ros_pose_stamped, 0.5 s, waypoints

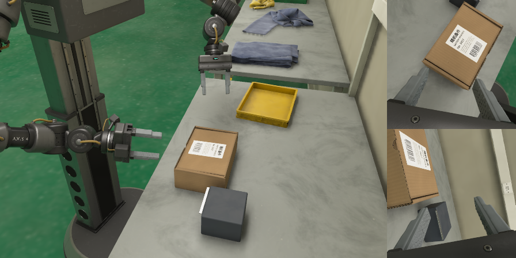R 385 -162 174, 84 52 -16, 17 4 99, 70. L 430 142 225, 30 -44 -85, -83 -55 0, 70. Base. Camera 841 -770 750, -40 72 -57, 88 48 0
right_pose: {position: {x: 0.3849, y: -0.1616, z: 0.1736}, orientation: {x: 0.390, y: 0.655, z: 0.573, w: 0.300}}
right_gripper: {position: 0.0699}
left_pose: {position: {x: 0.4297, y: 0.1423, z: 0.2246}, orientation: {x: 0.846, y: -0.456, z: 0.245, w: 0.130}}
left_gripper: {position: 0.0699}
base: {forward: 0.0000, left: 0.0000, turn_left: 0.000}

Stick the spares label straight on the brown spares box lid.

finished: true
